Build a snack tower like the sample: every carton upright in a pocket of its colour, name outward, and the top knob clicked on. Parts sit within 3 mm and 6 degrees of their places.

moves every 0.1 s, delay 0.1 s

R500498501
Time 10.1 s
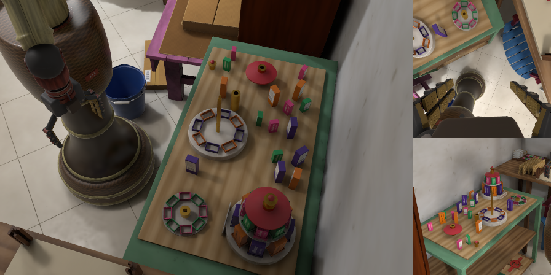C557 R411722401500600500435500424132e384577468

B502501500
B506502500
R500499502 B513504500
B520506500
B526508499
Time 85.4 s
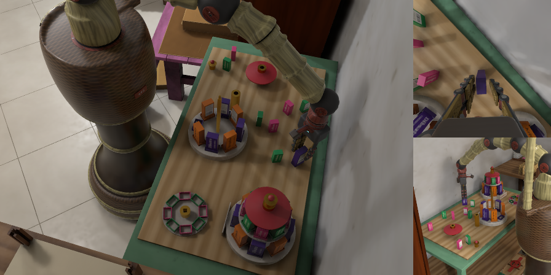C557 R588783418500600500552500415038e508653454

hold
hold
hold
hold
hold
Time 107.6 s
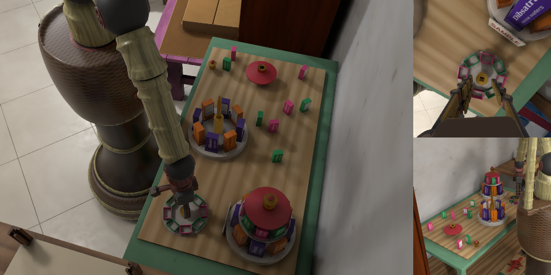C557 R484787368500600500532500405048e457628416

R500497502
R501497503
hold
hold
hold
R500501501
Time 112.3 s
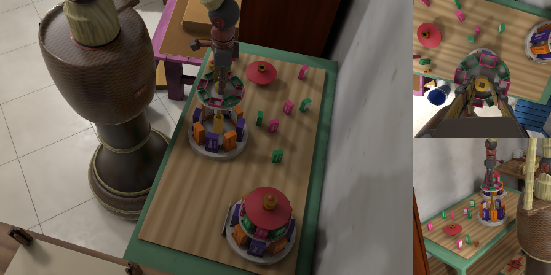C557 R515729450501600500500500400035e455577477

R498498499
R497498499
R497498499
hold
hold
hold
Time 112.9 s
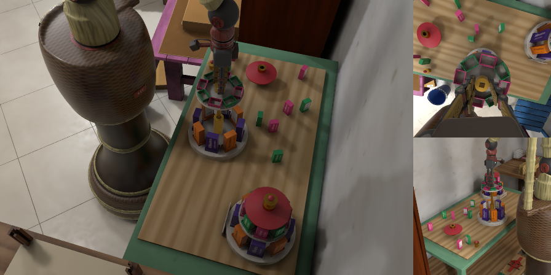C557 R514729450501600500500500400035e455577477

R499503500
R498508500
R498511500
R498510499499501500500
hold
R498500500500500500500
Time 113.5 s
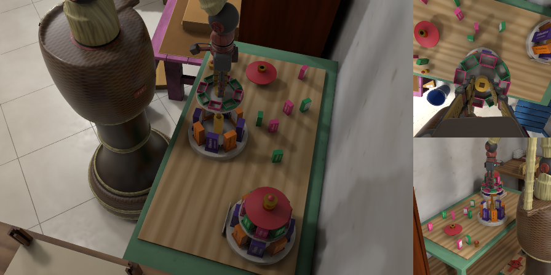C557 R515733450500600500500500400035e458580476

hold
hold
hold
R499500500
R499502500
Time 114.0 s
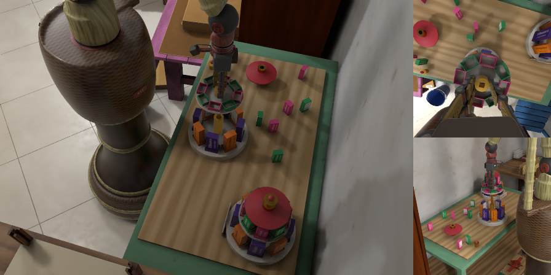C557 R514734450500600500500500400035e458580476

R499504500
R499504500
R498504500
R498503500
R498503500
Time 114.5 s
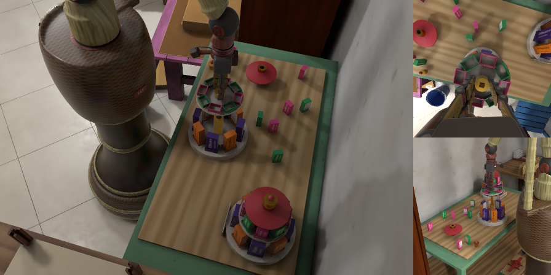C557 R515736450500600500500500400035e460581475

R498503500
R498504500
R499504500
R499504500
R499504500
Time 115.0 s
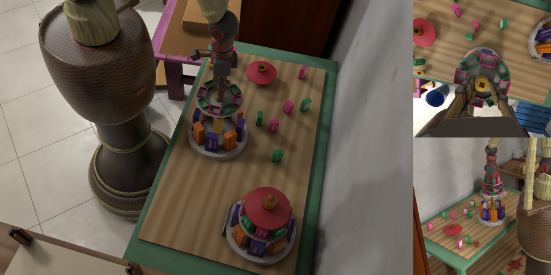C557 R514739450500600500500500400035e461583474

R498503500
hold
hold
hold
R499499500
R499503500
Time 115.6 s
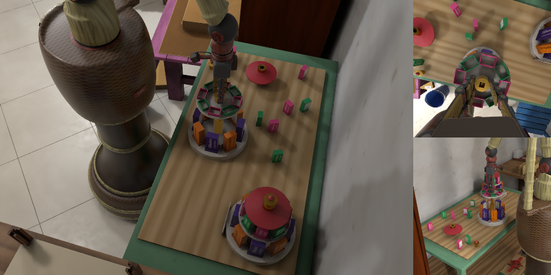C557 R514741450500600500500500400035e462584474

R499513500
R498523500
R498531500
R498535500
R498534500
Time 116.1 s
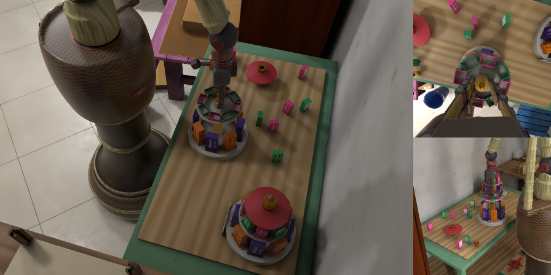C557 R515750450500600500500500400035e468589471

R498531500
R498522500
R498513500
R498505500
hold
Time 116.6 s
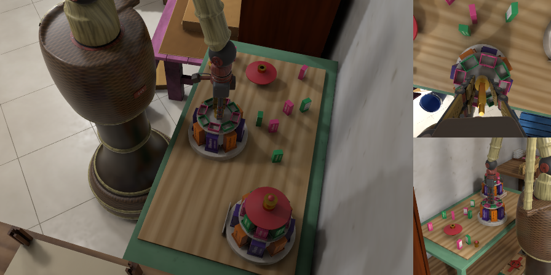C557 R515764450500600500500500400035e476599468

hold
R499498500500500500512
hold
hold
hold
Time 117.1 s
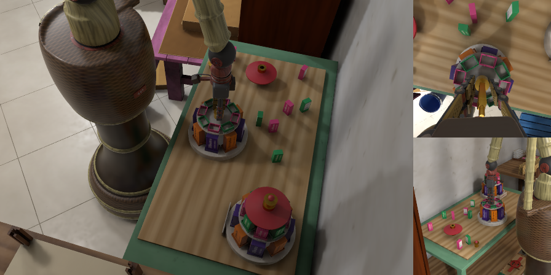C557 R515765450500600500500500400037e476599467

hold
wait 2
R498497500
R498493500
R498480500
R499464500
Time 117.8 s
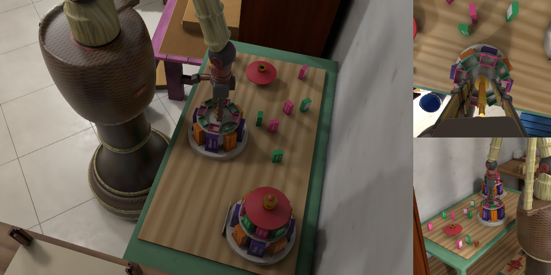C557 R514764450500600500500500400047e476599468

R499446500
R500435501
R506435502500499500500
R515445505500497500487
R533470511500494501500
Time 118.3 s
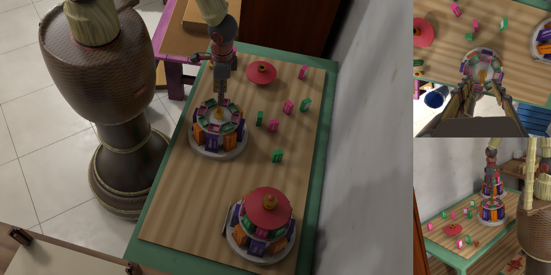C557 R515739450501600499500499400047e461583475

R549493516501492501500
R558516519501490501500
R561526520501489500500
R559532521500489499500
R557532521500489498500
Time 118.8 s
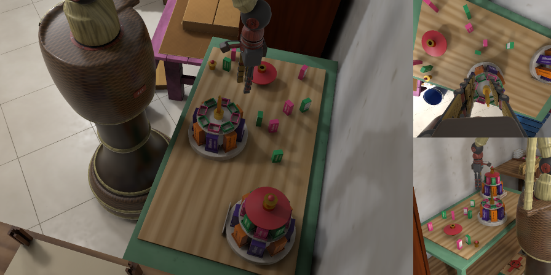C557 R539737458499600500514500401034e474588478

R557533521500489498500
R558533520500489498500
R559534520500489498500
R560534520500489498500
R560534521501489498500
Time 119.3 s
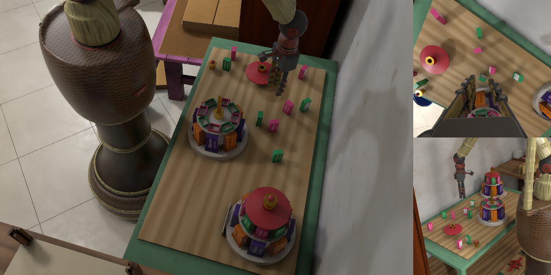C557 R569754468499600499533500406034e496610482

R559533521501489498500
R556534519500490498500
R551534517500491498500
R537532513500493498500
R522527508500495498500
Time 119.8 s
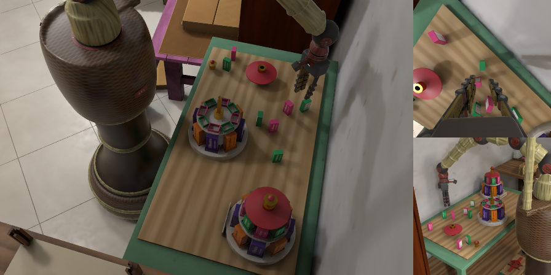C557 R598771478499600500549500413034e513639487

R509516503
R502507501
hold
R498499500
hold
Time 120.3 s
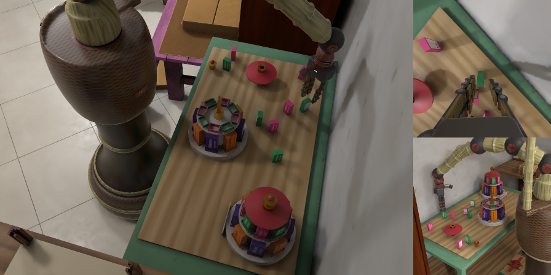C557 R605779480500600500553500415034e517651488

hold
R498500500500502500500
R496502500500503500500
R495509501500504500500
R495515501500505500500
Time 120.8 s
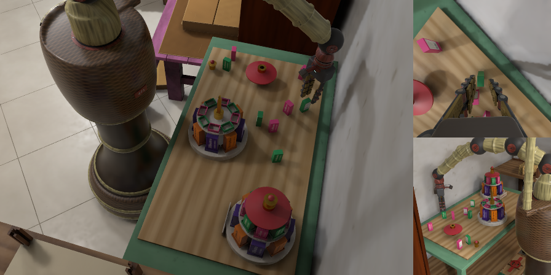C557 R604780480500600500551500414034e517651488

R496520501
R497520501500501500484
R498513500
R498506500
hold
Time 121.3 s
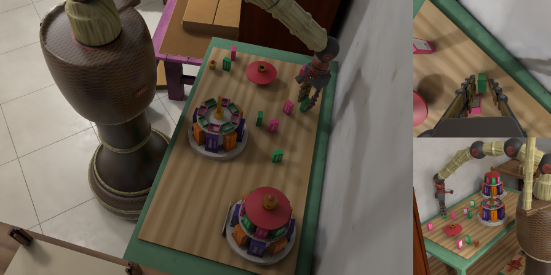C557 R603790480499600500547500412034e518658489

hold
R498498500
hold
hold
hold
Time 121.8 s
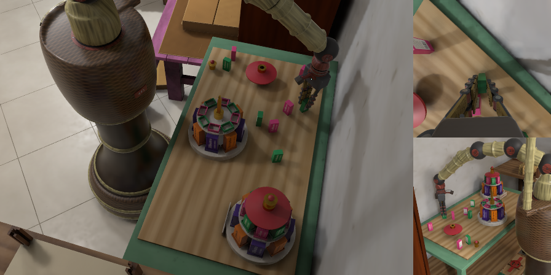C557 R603790480500600500547500412019e518659488

hold
R498497500
R498494500
R496482499500502499500
R492468498500505499500
R484453495500509499500
R473449492500514500500
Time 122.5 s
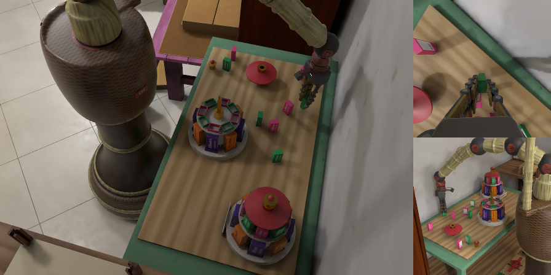C557 R602783480501600500543499410019e517652488

R461453488500522501500
R449463485501529501500
R441472482501535501500
R438475480500537501500
R436477480500538501500
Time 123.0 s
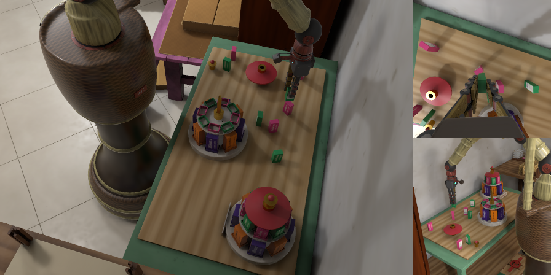C557 R579764473501600500499500400019e505623485

R435478481500538501500
R435478481500538501500
R436478480500538501500
R436479480500537501500
R438482481500536501500
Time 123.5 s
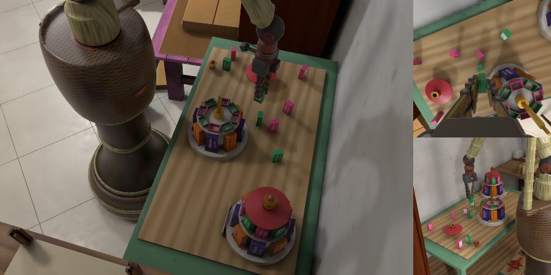C557 R548753463502600500439501421019e487602480

R447486484500531501500
R459492488500524502500
R476496493500515502500
R489499497500507501500
R497499499
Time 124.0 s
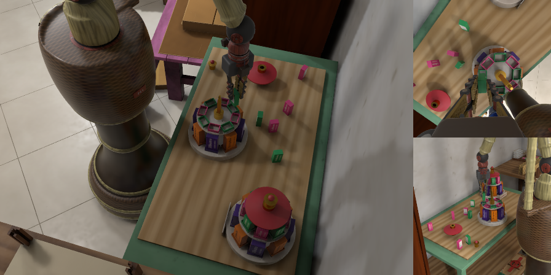C557 R528749457501600500412500453019e474592476

hold
hold
hold
R498503499
R498508499
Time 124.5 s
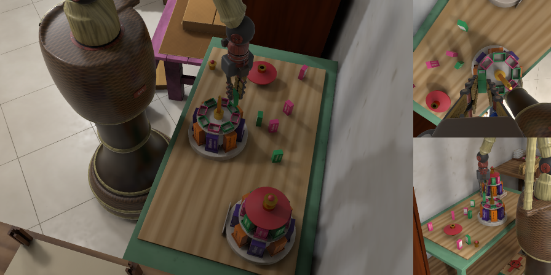C557 R527749457501600499412500453019e473592476

R498511499
R499510500
hold
hold
R498498500
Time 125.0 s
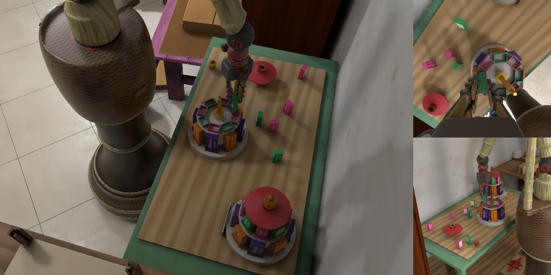C557 R528754457500600499412500453019e476595475

hold
hold
R499499500
R499501500
R498503501
R498504501
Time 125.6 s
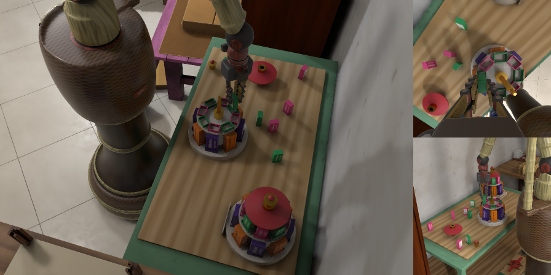C557 R527754457500600499412500453019e476595475

R498504500
R499504500
R499503500
R499503500
R498502500500500500515
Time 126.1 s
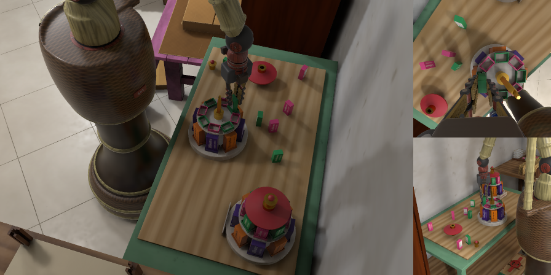C557 R527757457500600499412500453019e478597475

hold
hold
hold
hold
hold
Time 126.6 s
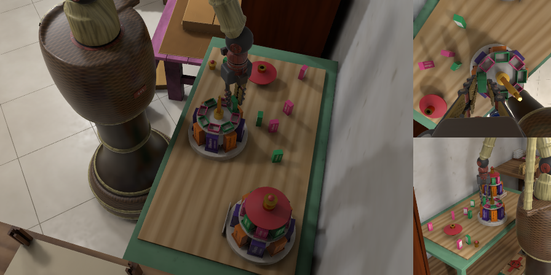C557 R527758457500600499412500453030e478598474

hold
hold
R499497500
R499493500
R500481501
R503469504500499500500
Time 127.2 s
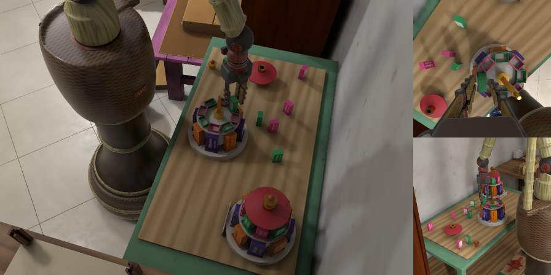C557 R527757457500600499412500453034e478597475

R514466514
R525474525500498500500
R539495534501498500500
R548514536501497500500
R553529532501497501500
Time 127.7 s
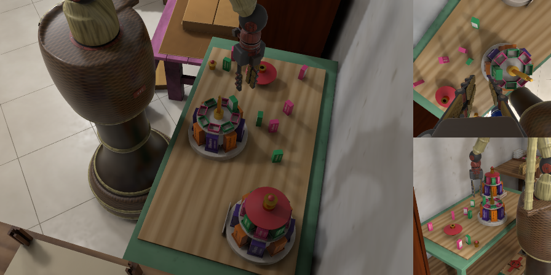C557 R539747468500600500413500451034e477592482

R555535526500497500500
R556538518500497499500
R556538512
R557538506501498498500
R555537501501498498500
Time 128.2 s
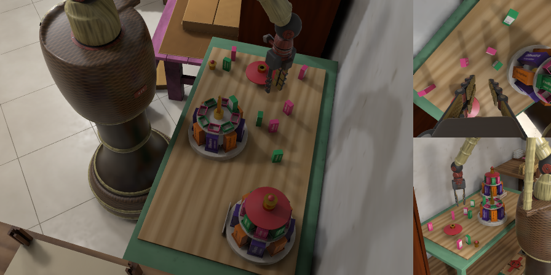C557 R568765479499600499415498447034e498614487

R544533498501498498500
R529527497500498498500
R513516498
R504505499
R499499499
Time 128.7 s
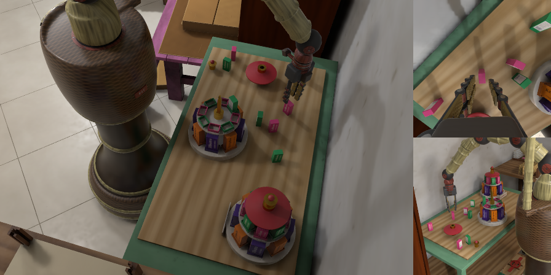C557 R585780478499600500417499444034e510636487

hold
Re508506498
hold
hold
hold
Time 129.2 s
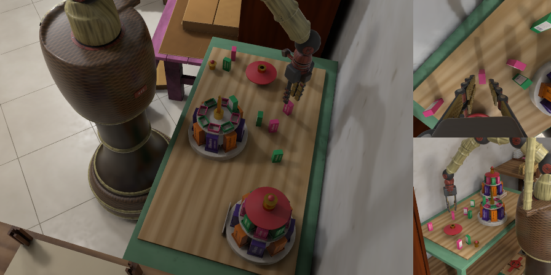C557 R585780478500600500417500444034e511636487

hold
hold
R498497500
hold
R499497500
